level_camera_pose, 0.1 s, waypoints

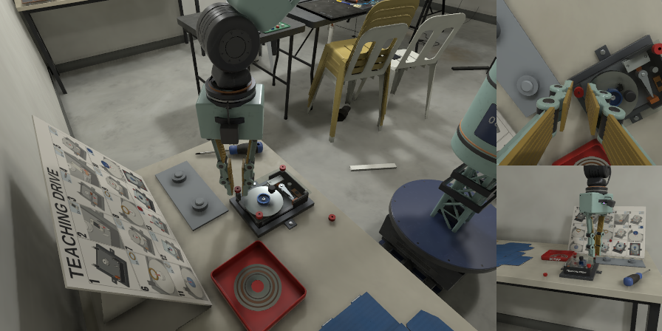R -38 506 480, 0 100 0, 100 0 -7, 23. Base. Camera 1360, -2 68 73, 100 3 0
R491626370500600500600500493023 B500500500

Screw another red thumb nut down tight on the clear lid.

R490626370500600500596500528023
